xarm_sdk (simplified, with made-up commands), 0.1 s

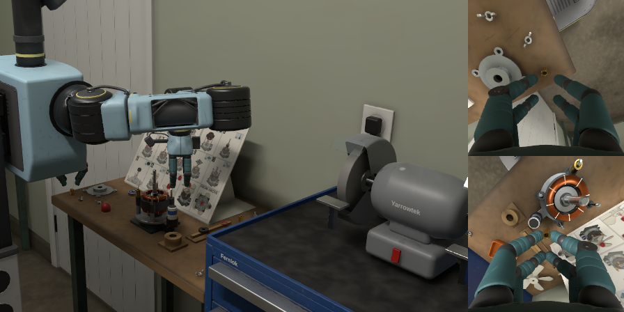R 388 -114 139, -1 -1 -100, 58 82 -1, 6, tips 19 -11 131, 19 12 131, -19 6 129, -19 -7 129. L 284 297 45, 0 0 -100, -87 50 0, 23, tips 19 19 131, 19 -20 131, -19 -20 131, -19 20 131. Base. Camera -509 -1252 705, 66 68 -32, 73 -68 3
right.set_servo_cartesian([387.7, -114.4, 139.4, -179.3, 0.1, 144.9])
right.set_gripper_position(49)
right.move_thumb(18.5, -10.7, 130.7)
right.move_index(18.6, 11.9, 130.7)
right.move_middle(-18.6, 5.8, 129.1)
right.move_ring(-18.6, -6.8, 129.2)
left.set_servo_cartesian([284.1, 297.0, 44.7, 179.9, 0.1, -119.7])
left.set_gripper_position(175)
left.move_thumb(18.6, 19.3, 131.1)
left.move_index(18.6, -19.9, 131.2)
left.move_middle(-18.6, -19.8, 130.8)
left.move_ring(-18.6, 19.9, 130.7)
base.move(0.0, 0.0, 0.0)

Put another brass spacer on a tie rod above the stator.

right.set_servo_cartesian([401.2, -90.3, 138.9, -180.2, 0.2, 135.9])
right.set_gripper_position(0)
right.move_thumb(18.5, -4.6, 128.9)
right.move_index(18.6, 3.0, 127.6)
right.move_middle(-18.6, 1.3, 127.2)
right.move_ring(-18.6, -2.5, 127.2)
left.set_servo_cartesian([284.1, 297.1, 44.7, 179.9, 0.1, -119.7])
left.set_gripper_position(176)
left.move_index(18.6, -20.0, 131.1)
left.move_middle(-18.6, -19.0, 130.7)
left.move_ring(-18.6, 19.3, 130.6)
base.move(0.1, 0.1, 0.0)
